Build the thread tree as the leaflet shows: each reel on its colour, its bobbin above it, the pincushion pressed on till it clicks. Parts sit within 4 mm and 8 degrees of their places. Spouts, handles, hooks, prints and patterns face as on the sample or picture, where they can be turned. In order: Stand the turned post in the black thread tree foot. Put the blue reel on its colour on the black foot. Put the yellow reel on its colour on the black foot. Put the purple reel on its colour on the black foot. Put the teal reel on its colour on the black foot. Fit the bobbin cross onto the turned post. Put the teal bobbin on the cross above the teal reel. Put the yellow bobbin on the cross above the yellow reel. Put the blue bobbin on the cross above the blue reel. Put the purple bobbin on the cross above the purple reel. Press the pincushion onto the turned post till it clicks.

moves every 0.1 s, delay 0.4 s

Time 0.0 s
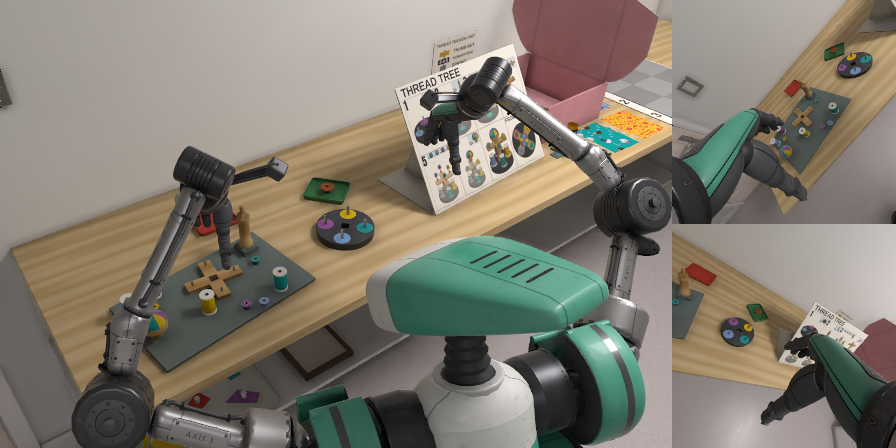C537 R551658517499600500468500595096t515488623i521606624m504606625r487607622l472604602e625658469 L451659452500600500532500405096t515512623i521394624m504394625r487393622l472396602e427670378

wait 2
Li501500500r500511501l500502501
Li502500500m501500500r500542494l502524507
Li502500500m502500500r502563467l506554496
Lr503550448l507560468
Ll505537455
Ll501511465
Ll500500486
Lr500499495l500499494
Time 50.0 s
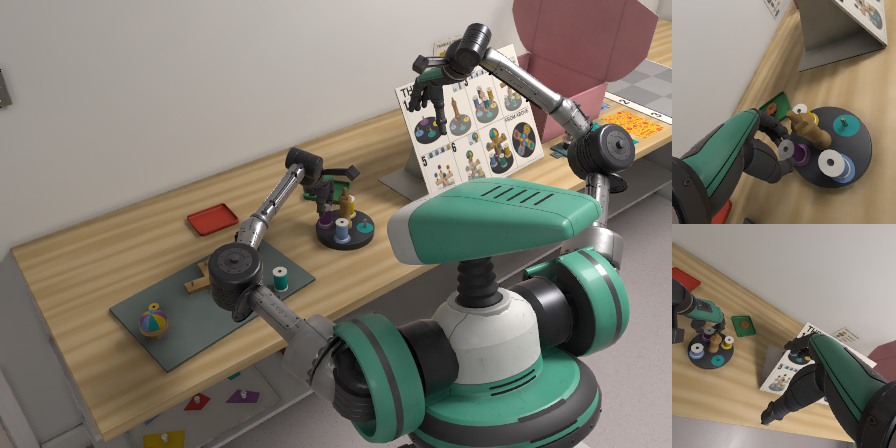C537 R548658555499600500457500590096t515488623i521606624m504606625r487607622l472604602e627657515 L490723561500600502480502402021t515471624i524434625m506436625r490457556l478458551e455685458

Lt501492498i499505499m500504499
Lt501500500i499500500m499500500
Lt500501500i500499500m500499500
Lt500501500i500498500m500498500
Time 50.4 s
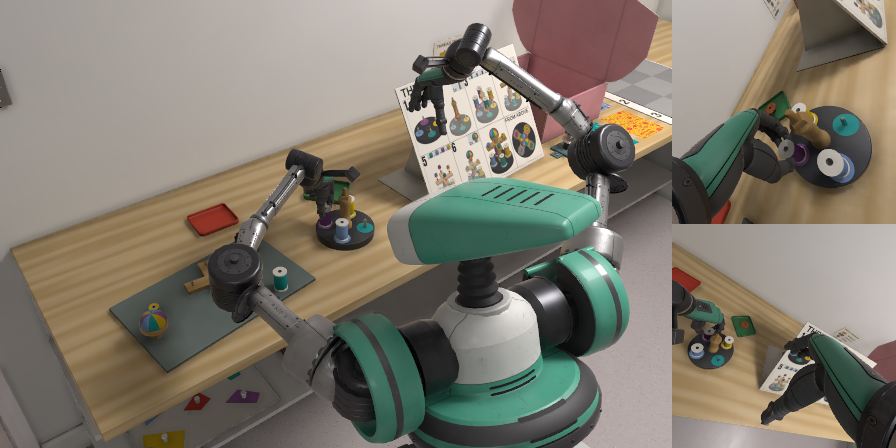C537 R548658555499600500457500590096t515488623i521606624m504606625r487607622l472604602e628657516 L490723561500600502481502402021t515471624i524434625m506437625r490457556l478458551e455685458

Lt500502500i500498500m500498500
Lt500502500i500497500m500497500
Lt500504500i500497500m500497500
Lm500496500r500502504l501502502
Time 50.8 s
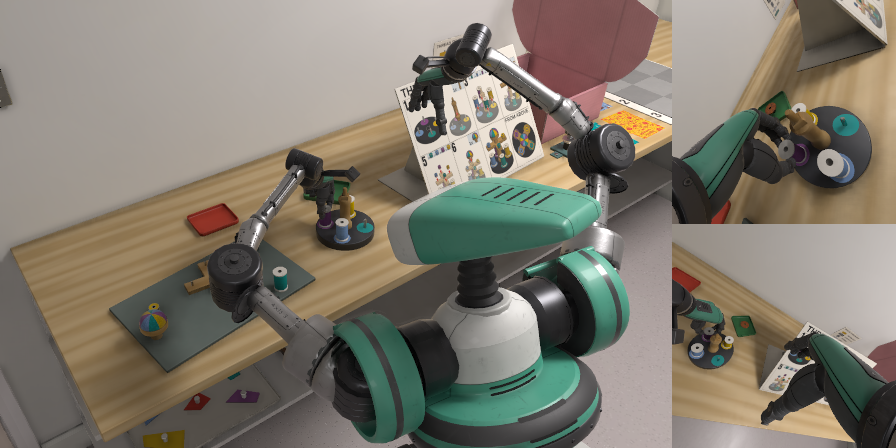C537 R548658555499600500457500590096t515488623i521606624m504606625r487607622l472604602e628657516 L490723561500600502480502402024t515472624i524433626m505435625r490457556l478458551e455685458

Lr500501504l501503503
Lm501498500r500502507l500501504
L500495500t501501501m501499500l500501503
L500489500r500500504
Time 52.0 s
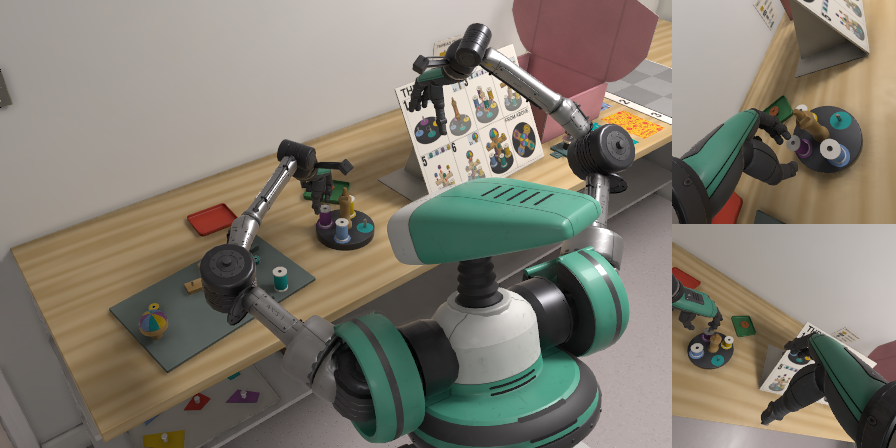C537 R548658555499600500457500590096t515488623i521606624m504606625r487607622l472604602e627658516 L488714554500600502471502404037t515479625i524427626m507427625r490460566l479461558e452683454

L479503450498517500500e485508460
L478506450498517500500
L480510454499516500500
L482515459499515500500
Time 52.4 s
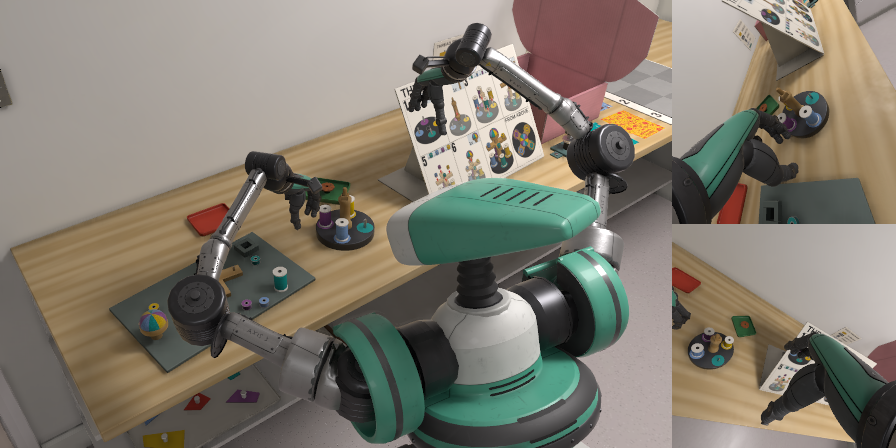C537 R548658554499600500457500590096t515488623i521606624m504606625r487607622l472604602e627658516 L479711534500600502449502414039t515480625i524426626m507426625r490460566l478461560e442686438

L487516470498512500500
L492516482498508500500
L497512492499505500500
hold
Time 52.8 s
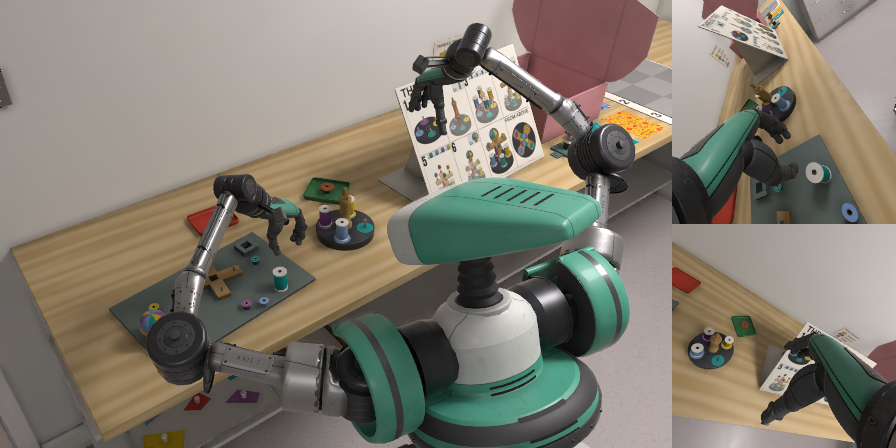C537 R548658554499600500457500590096t515488623i521606624m504606625r487607622l472604602e628657516 L470714514500600502430502429039t515480625i524426626m507426625r490460566l478461560e437690421

hold
hold
L500501500
L500503500
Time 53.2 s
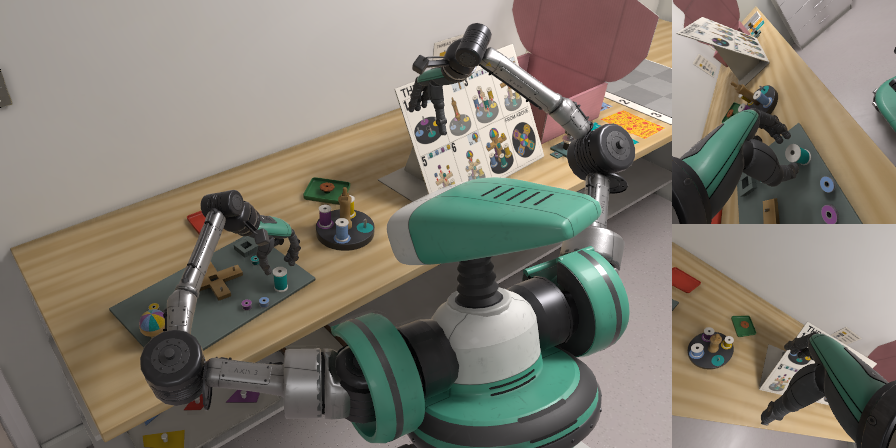C537 R548658555499600500457500590096t515488623i521606624m504606625r487607622l472604602e628657516 L467720507500600501423501437039t515480625i524426626m507426625r490460566l478461560e436693414

L500504500
L499505500
L499505499499500500500
L500505499
L501505500
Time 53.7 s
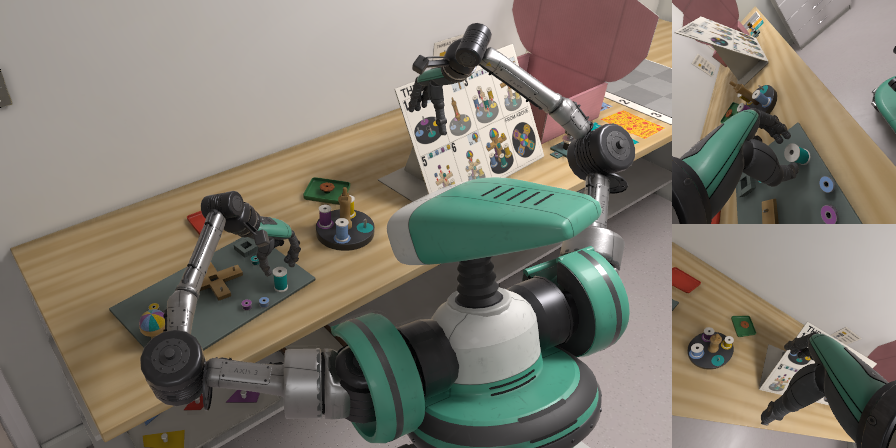C537 R548658555499600500457500590096t515488623i521606624m504606625r487607622l472604602e627657516 L467721507500600500423500437039t515480625i524426626m507426625r490460566l478461560e436693414

L500505500
L500504500
L500504500
L500504500
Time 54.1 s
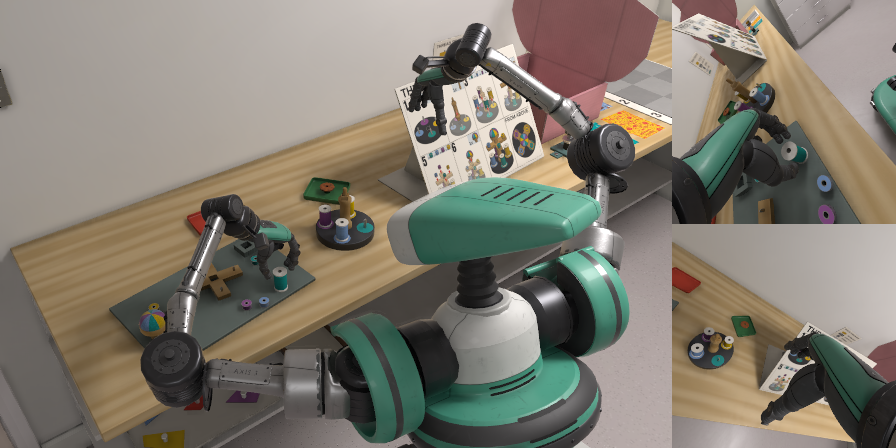C537 R548658555499600500457500590096t515488623i521606624m504606625r487607622l472604602e627657516 L467723507500600499423500437039t515480625i524426626m507426625r490460566l478461560e436694414

L500502499
hold
hold
hold
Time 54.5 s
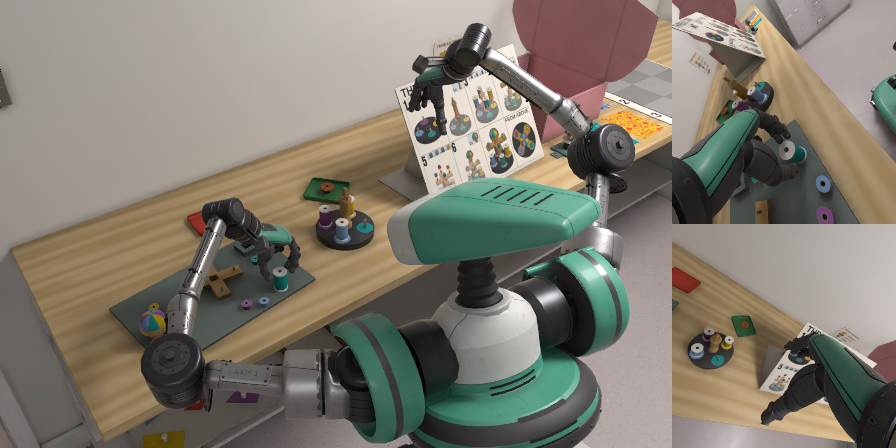C537 R548658554499600500457500590096t515488623i521606624m504606625r487607622l472604602e627657516 L467725507500600499423500437039t515480625i524426626m507426625r490460566l478461560e436695414

Lt500494500i500507500m500506500
Lm500511500
Lt500494500i500507500m500505500
Lt500495500i500505500m500505500
Lt500495500
Lt500493498i499505499m500504499l501500499
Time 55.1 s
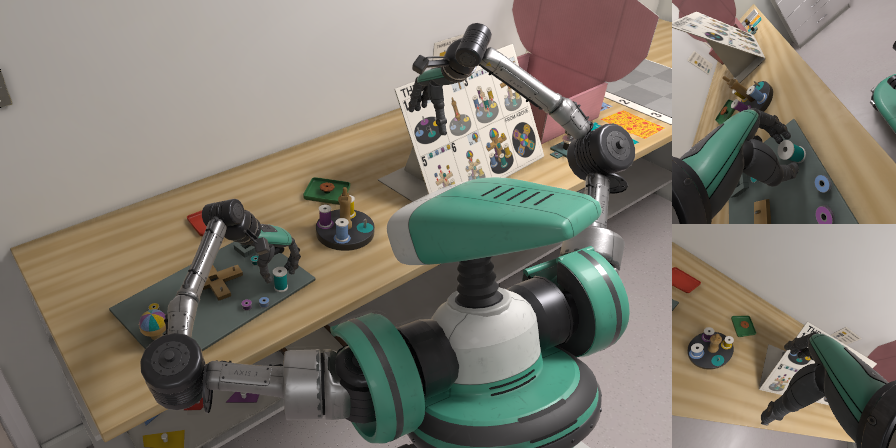C537 R548658555499600500457500590096t515488623i521606624m504606625r487607622l472604602e627657516 L467726507500600499423500437037t515479625i524428626m507427625r490460566l478461560e436695413

Lt502481494i498510496m499508496r500500497l501500498
Lt502476492i498513496m499511495l501500497
L501496501t502480493i498510496m499509496r500500497
L502489501t502480494i498512497m500509497r500500497l501500497
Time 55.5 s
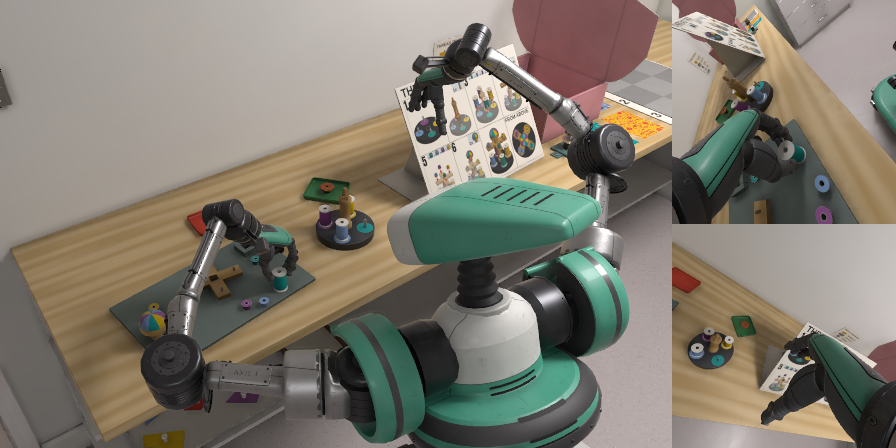C537 R548658555499600500457500590096t515488623i521606624m504606625r487607622l472604602e627657516 L467726507500600499423500437025t515474625i524435626m507435626r490460566l478461560e436695413

L506480505t502481494r500500497e501491508
L512472512t501483495i499511497m500508497r500500497l500500498
L520470521t501487497i499509498m500506498r500500497l500500498
L528474528t501488497i499508498l500499498
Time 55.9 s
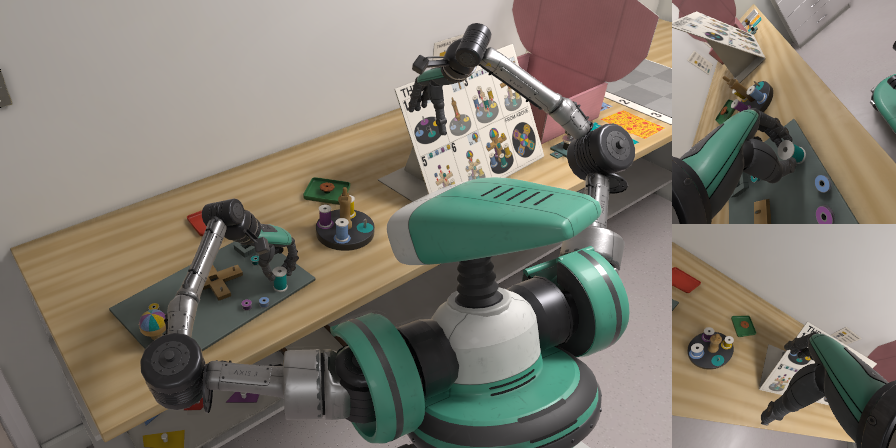C537 R548658555499600500457500590096t515488623i521606624m504606625r487607622l472604602e627657516 L467725507500600499423500437022t515472624i524435626m506436625r490460563l479461557e436695414

L533478533501500500500t501488497m500505498r500499497l500499498
L535482536t501488497i498507498e514488541
L535487536l500499499e517486540
L536490537r500499499l500499499e520488539
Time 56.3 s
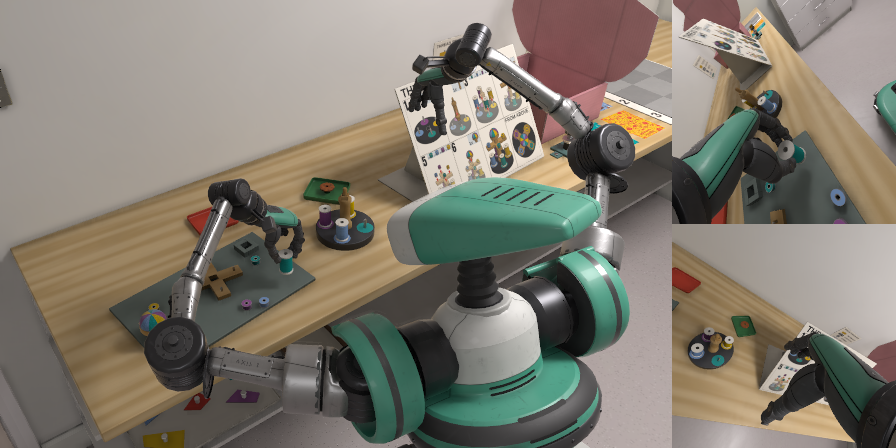C537 R548658554499600500457500590096t515488623i521606624m504606625r487607622l472604602e628657515 L472715512500600499423500437022t515473624i524436626m506436625r490460560l479461554e437691421

L536493537t501486496i499508497m500506498e523490539
L537496537r500499499l500499499e526492538
L537500537r499499499e529495537
L536504537t502484496i499509498m499507498e531498535
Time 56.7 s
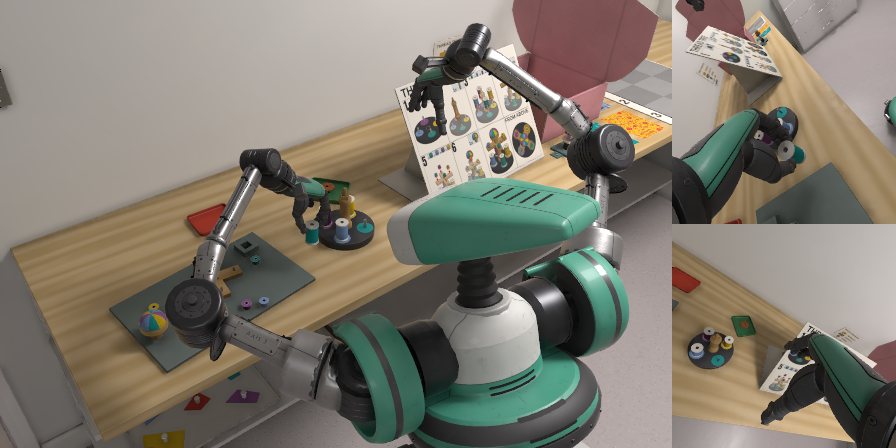C537 R548658555499600500457500590096t515488623i521606624m504606625r487607622l472604602e627658516 L486707527500600500423500437022t515473624i524435626m506436625r490459557l478460552e443686439

L533510534t502482495i498510497m499508497r500499500e530499530
L528516530r500499500
L519517521
L510517511t502483495
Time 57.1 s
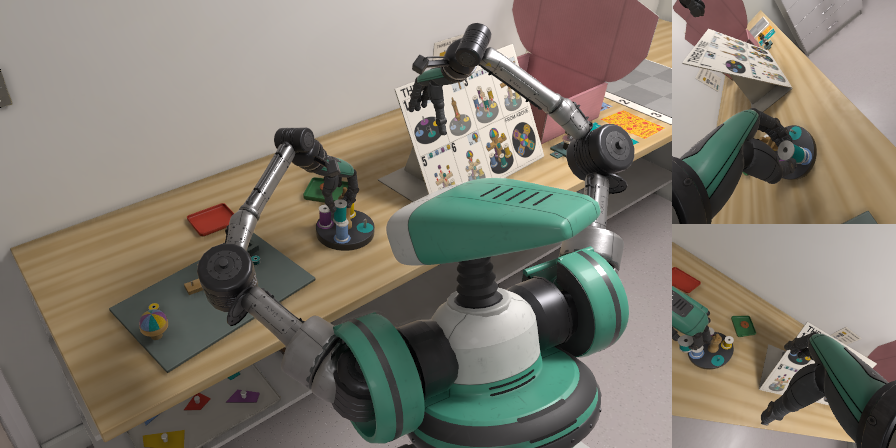C537 R548658555499600500457500590096t515488623i521606624m504606625r487607622l472604602e627657516 L502705543500600500423500437022t515473624i524436625m507436625r490458556l478458551e454682456

L504512505
hold
hold
hold
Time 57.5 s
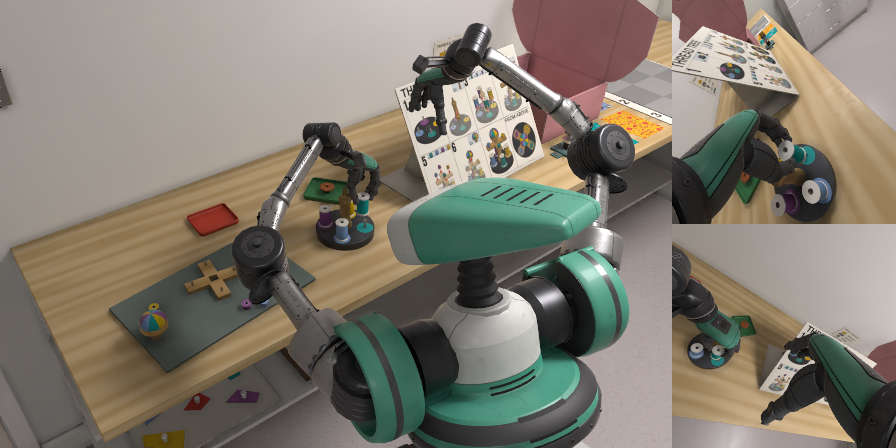C537 R548658555499600500457500590096t515488623i521606624m504606625r487607622l472604602e627658516 L514711556500600500423500437022t515473624i524436626m506436625r490457556l478458551e466683467

L500501499
L500503499500500499500
L500504500
L500504500500500499500
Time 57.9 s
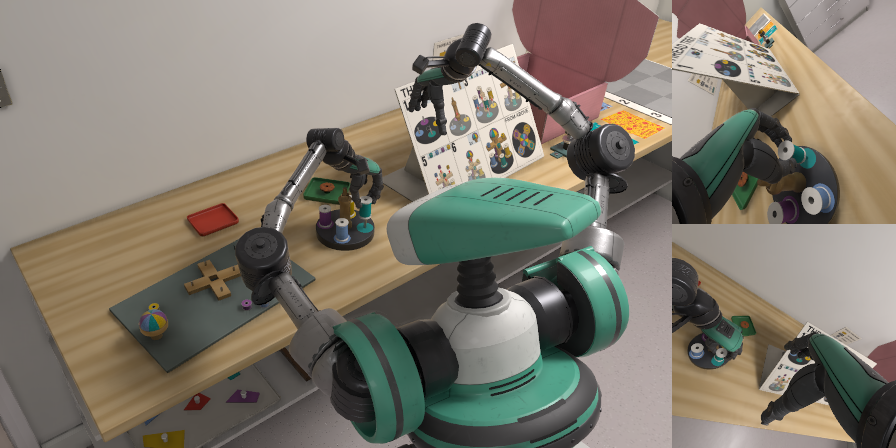C537 R548658555499600500457500590096t515488623i521606624m504606625r487607622l472604602e627658516 L515714557500600500423500437022t515473624i524436626m506436625r490457556l478458551e466684468

L500504500
L500505500
L500505500
L499505499
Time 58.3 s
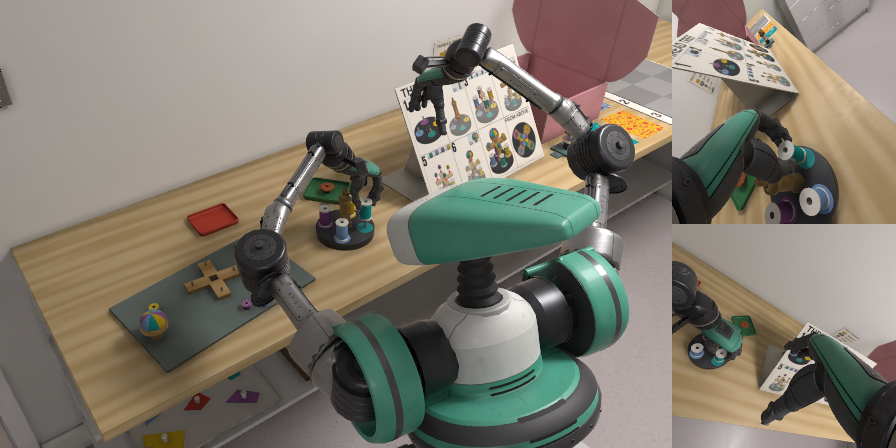C537 R548658555499600500457500590096t515488623i521606624m504606625r487607622l472604602e627658516 L515716557501600500423501437022t515473624i524436626m506436625r490457556l478458551e466685468

L500505499t501483495
L500505500
L500505500
L500505500
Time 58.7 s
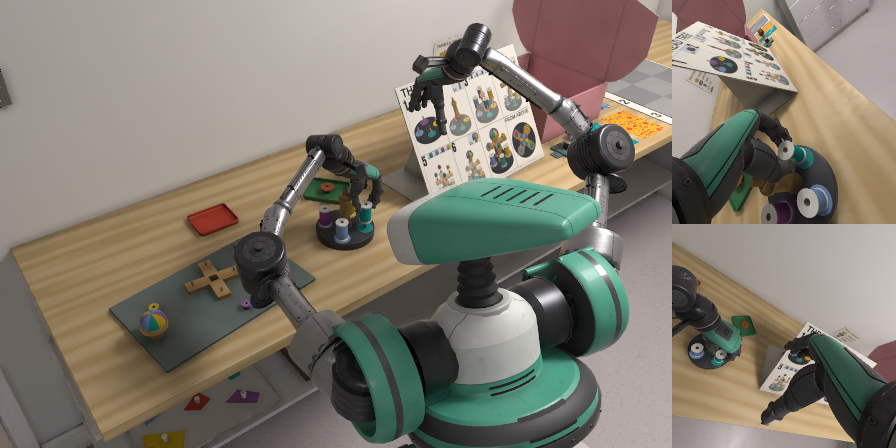C537 R548658555499600500457500590096t515488623i521606624m504606625r487607622l472604602e627658516 L515718557501600500423501437022t515473624i524436626m506436625r490457556l478458551e465686468

L500505499
L500505499t500485496i499509498m500506498
L500505500t500488497i499507498m500505498
L500505500
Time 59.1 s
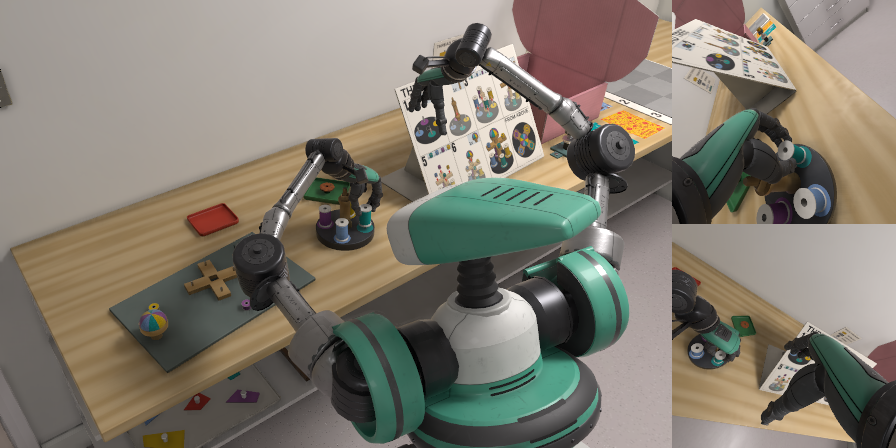C537 R548658555499600500457500590096t515488623i521606624m504606625r487607622l472604602e627658516 L515720557502600500423501437022t515473624i524436625m506436625r490457556l478458551e465688468

hold
L500501500
hold
hold
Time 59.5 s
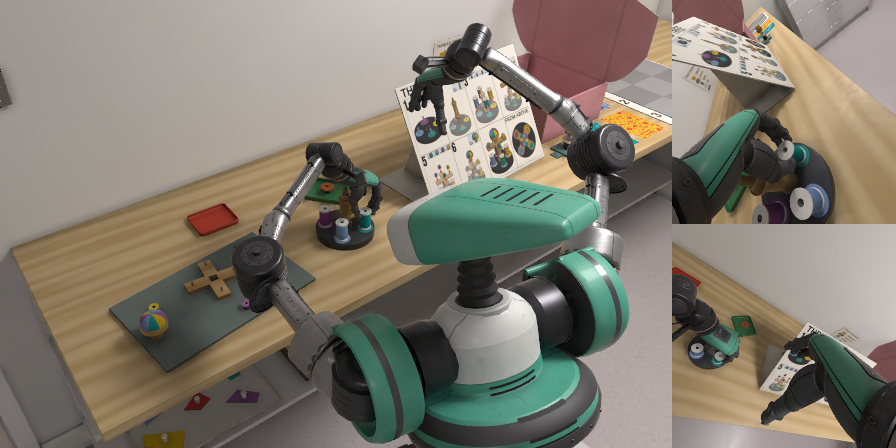C537 R548658555499600500457500590096t515488623i521606624m504606625r487607622l472604602e627658516 L515723557501600500423501437022t514473624i524436626m506436625r490457556l478458551e464689467

Lt501491498i499506499m500504499
Lt500497500i500502500m500501500
Lt500501500i500499500m500499500
Lt500501500i500499500m500499500
Lt500501500i500498500m500498500
Lt500502500i500497500m500497500
Lt500505500i500494500m500495500r500501501l500501501
Lt500503500m500495500r500500503
Lt501501500r500501504l501502505
